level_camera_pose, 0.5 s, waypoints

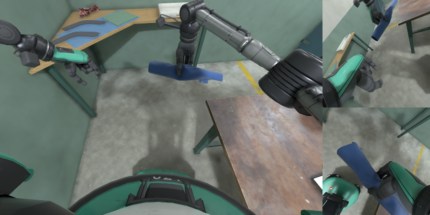R 80 373 437, -5 82 -57, 7 57 82, 27, tips 20 18 125, 19 63 127, 4 58 127, -13 55 122, -28 52 109. L -277 333 352, 0 100 -1, -76 0 -65, 20, tips 15 -22 124, 16 -72 125, 6 -43 74, -10 -41 66, -21 -39 60. Base. Head 4 52. Camera 526, 0 83 55, 100 1 0
R520593359495582443507557582027t500500500i500500500m500500500r500500500l500500500 L431583338500600499424500435020t500500500i500500500m500500500r500500500l500500500 B500500500 E500500

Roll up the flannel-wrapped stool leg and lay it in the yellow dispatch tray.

R520593359495582443507557582013t498535490i501478492m500488495r501495498l500500499 Ll501500499 B535509510
